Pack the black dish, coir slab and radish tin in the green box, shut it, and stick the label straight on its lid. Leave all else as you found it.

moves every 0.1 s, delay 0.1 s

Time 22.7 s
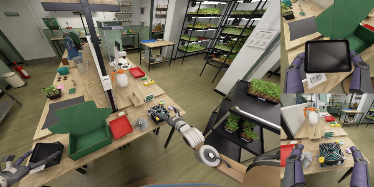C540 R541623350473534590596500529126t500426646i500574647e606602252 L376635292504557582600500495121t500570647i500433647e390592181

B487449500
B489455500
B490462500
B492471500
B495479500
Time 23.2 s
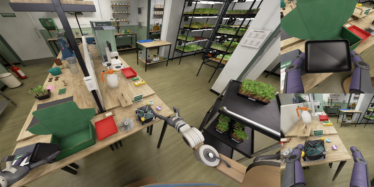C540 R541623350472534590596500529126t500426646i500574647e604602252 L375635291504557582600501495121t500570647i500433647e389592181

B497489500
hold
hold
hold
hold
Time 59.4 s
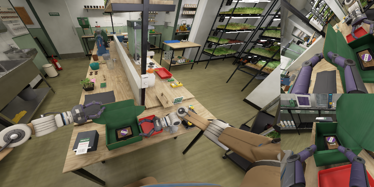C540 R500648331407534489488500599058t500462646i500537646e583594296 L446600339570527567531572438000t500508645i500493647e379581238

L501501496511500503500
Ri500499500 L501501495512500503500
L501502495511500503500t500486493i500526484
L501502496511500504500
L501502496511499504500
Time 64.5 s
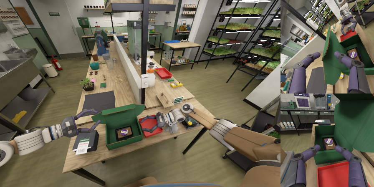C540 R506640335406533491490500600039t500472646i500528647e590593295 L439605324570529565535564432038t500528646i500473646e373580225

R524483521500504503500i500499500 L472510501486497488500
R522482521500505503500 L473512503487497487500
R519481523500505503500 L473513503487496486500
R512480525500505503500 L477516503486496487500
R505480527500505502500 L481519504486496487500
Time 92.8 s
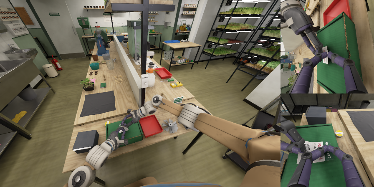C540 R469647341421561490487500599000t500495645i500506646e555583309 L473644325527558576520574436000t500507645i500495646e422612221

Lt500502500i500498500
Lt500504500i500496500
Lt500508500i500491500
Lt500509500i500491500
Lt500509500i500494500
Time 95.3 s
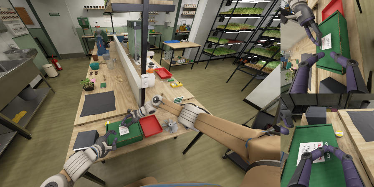C540 R469647341421561490487500599000t500495646i500506646e555583309 L462637314529563572521569431014t500516646i500485646e414611212

hold
L500499499
R501501498 L499499498t500506500i500494500
R501497497 L491502496501500500500t500518500i500482500
R502493495 L482502494502500500500
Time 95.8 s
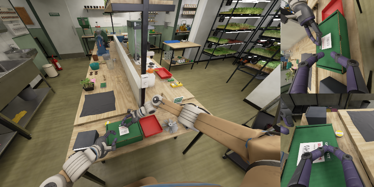C540 R469647341422561490487500599000t500495646i500506646e555583309 L461638313529563572521569431019t500519646i500483646e414611212

R505491485 L472493490505500501500i500487500
R508492477e528515491 L466483486508500503500
R507498479 L465477486509500503500
R505504486 L467477488509500503500
R502507495 L474482492507500502500
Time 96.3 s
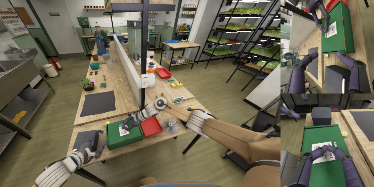C540 R472645334422562490487500599000t500495646i500506646e565589305 L445631308527555579519578440050t500534646i500467647e402606202

R501508498 L482487494505500502500
R500505499t500509495i500484492 L491492496503500501500
R502502499t500508496i500487494
R502497498t500513494i500480490
R502492496
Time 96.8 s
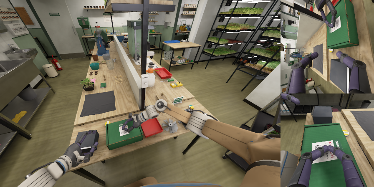C540 R472647333421561490487500599000t500495646i500506646e565590304 L438626306526550582517582445050t500534646i500467647e396602196

R504489488
R507491480
R507499482
R504505488
R502508495
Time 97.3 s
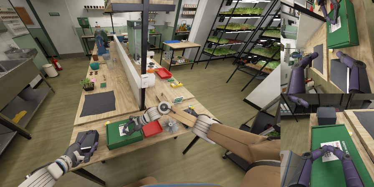C540 R474645327422562490487500599000t500496646i500506647e571593301 L438626306526550582517582445050t500534646i500467647e396602196

R501509498 L500499500
R500505499t500509495i500484492
Rt500508496i500487494
Rt500512494i500480490
hold
R502501499i500481490
R507491500t500503497i500491495
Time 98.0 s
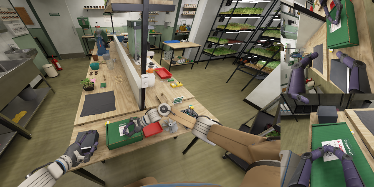C540 R474648326422561490487500599000t500495646i500506646e571594300 L438626306526550582517582445050t500534646i500467647e396602196

R514480502t500485500i500511499
R526471507t500478500i500525500
R538472510t500476501i500527501
R546475513t500483500
R549478514t500491500i500509500
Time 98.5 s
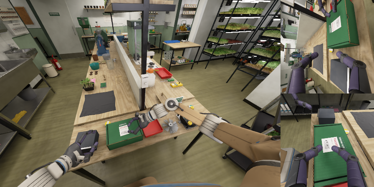C540 R482639328422562490488500599023t500479646i500519646e581591301 L438626306526550582517582445050t500534646i500467647e396602196

R549479514
R547480514
R538483511
R526488507
R514493503
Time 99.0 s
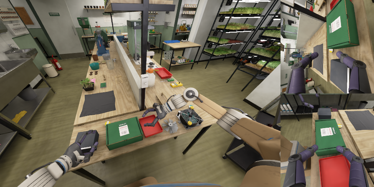C540 R509628337422562490488500599050t500466646i500533646e596582301 L438626306526550582517582445050t500534646i500467647e395602196

hold
hold
hold
hold
hold
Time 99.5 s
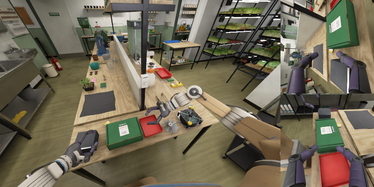C540 R512626338422562490487500599050t500466646i500533646e598581302 L438626306526551582517582445050t500534646i500467647e395602196

hold
hold
hold
hold
hold
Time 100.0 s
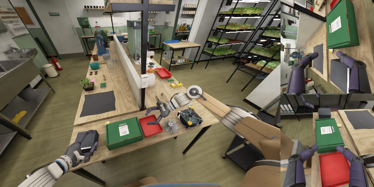C540 R512626338422562490487500599050t500466646i500533646e598581302 L438626306526551582517582445050t500534646i500467647e395602196

done
